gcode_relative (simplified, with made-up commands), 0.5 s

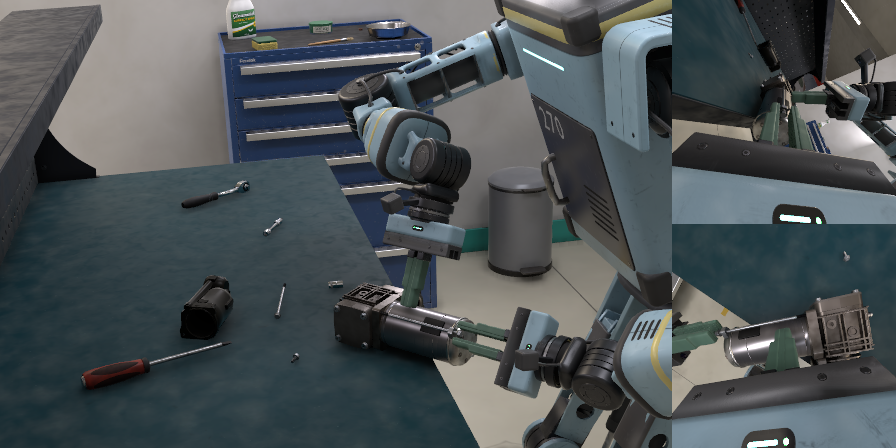R 373 83 86, 32 30 -90, 71 -70 2, 0. L 316 183 66, 70 -71 2, -44 -42 79, 14. Base. Camera 655 1385 697, -13 -93 -34, -99 15 -5

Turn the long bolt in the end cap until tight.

T2 G91 G1 X-0.1 Y-0.4 Z0.3 A7.7 B-5.9 C-0.4 S0.0
